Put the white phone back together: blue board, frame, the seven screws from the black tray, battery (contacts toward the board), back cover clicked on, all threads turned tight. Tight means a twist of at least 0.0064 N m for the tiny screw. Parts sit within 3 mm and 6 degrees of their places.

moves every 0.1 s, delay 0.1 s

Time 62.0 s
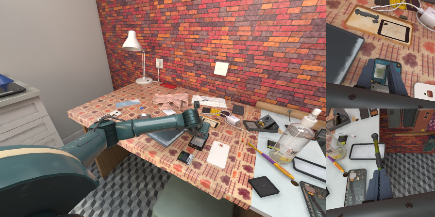C530 R644582289526570566593501462001e625548178 L547608383538571560585501447027e453575337 E535530

L462488510500501500500
L452491511500502500500
L447493512500502500500
L447493513
L447494513500501500500e453479487
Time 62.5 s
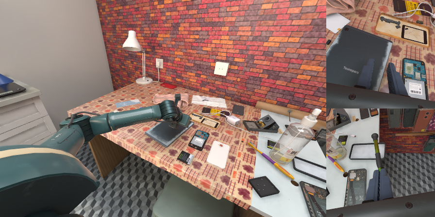C530 R644582289526570566593501462001e625548178 L522602389539571559583501444027e429568335 E535530

L447493513500502500500
L446493513500502500500
L447493512
L447493513500502500500
L447493513
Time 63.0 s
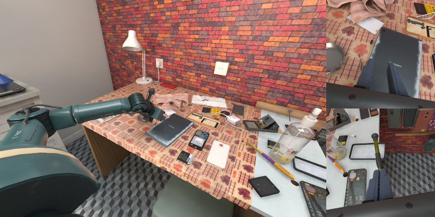C530 R644581289526570566593501462001e625548178 L494598396541571558581501441027e408556325 E535530

L446493513500502500500
L446493512
L446493512500501500500
L447494513500502500540
L447497513500502500540
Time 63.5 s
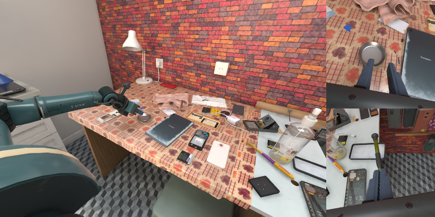C530 R644581289526570566593501462001e625548178 L469595402542571557580501439027e398546316 E535530

L447499512500502500540
L446502512500502500540
L447504512500502500533
L447506512
L448508512500501500500
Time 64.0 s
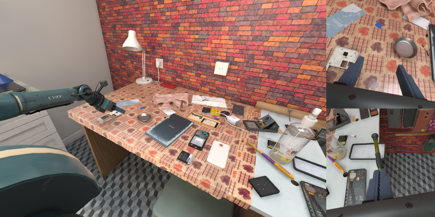C530 R644581289526570566593501462001e625548178 L438596409545571555578500437073e393539309 E535530

L450508511500502500500
L455508510
L464506508
L476505506500501501500
L487502503
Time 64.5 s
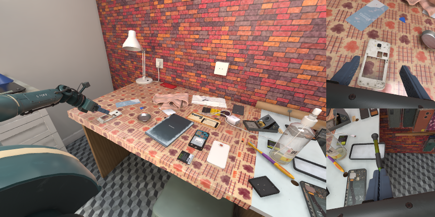C530 R644581289526570566593501462001e625548178 L417599414546571554576500435079e394543312 E535530

hold
hold
hold
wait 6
Le499502500
hold
